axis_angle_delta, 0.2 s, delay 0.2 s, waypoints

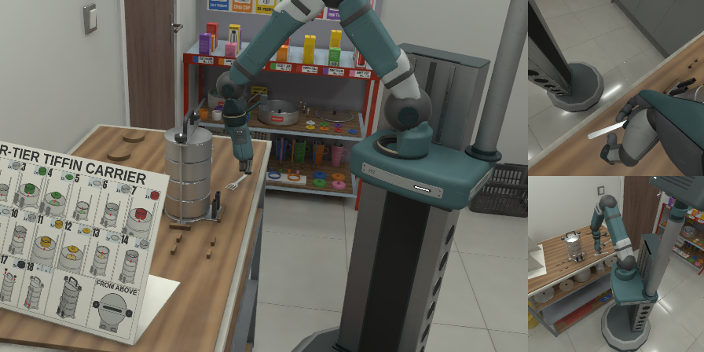R 198 -383 957, -49 -29 -82, 55 63 -56, 14, tips 17 26 106, 17 67 108, 7 44 74. Base. Camera 1325 459 1620, -74 -51 -45, -59 80 6

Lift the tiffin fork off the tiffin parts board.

position: 0.9 0.3 -0.7; rotation: 0.50 -0.05 0.86 36.8; gripper: 1.5; thumb: -0.1 0.0 0.0; index: 0.0 0.0 0.0; middle: 0.0 0.0 0.0
base: 0.0 0.0 0.1
